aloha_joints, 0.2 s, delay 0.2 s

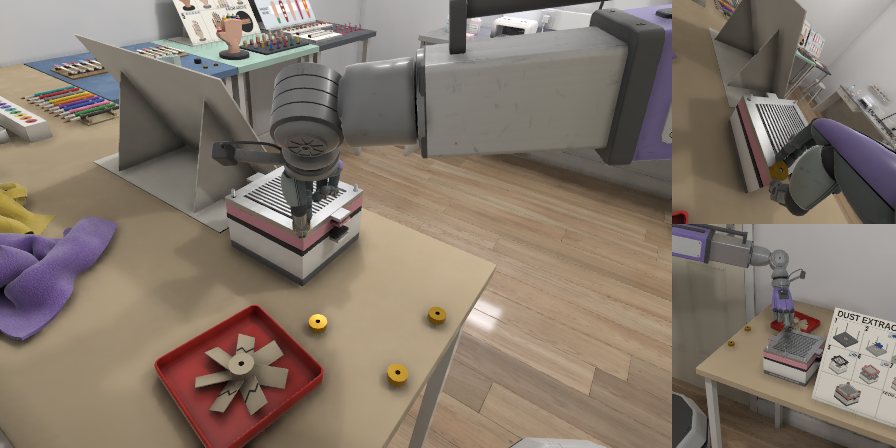R joints -21 79 118 -38 -74 87, 670 125 878, -1 0 -100, 54 -84 0, 24, tips 13 27 121, 23 66 123, 6 66 123, -8 28 65, -17 31 57. Torso joints 695. Base. Camera 391 517 1216, 40 -71 -58, -85 -52 5
[-0.366, 1.377, 0.118, -0.656, -1.298, 1.516, 0.26, 0.013, 0.027, 0.121, 0.023, 0.066, 0.123, 0.006, 0.066, 0.123, -0.008, 0.028, 0.065, -0.017, 0.031, 0.057, 0.695, 0.000, 0.000, 0.000]

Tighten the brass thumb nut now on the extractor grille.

[-0.245, 1.352, 0.054, -0.339, -0.775, 0.571, 0.34, 0.015, 0.024, 0.121, 0.024, 0.071, 0.123, 0.006, 0.071, 0.123, -0.009, 0.031, 0.074, -0.018, 0.031, 0.066, 0.695, 0.000, 0.000, 0.000]
